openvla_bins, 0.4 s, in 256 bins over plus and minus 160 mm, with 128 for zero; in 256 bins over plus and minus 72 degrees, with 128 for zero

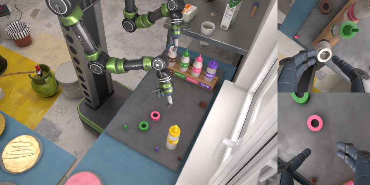R 140 41 1274, 1 60 80, -44 -71 55, 61, tips 0 -39 145, 12 39 147, -12 38 147. L 210 -279 1396, 1 61 79, 10 79 -61, 38, tips 0 28 145, 12 -27 147, -12 -27 147. Base. Camera 1137, -1 -61 -79

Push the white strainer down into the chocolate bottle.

104 157 123 128 129 130 124 128 128 128 128 128 128 128 128 128 128 134 125 128 128 128 76 128 128 128 128 128 128 128 128 128 128 128 128
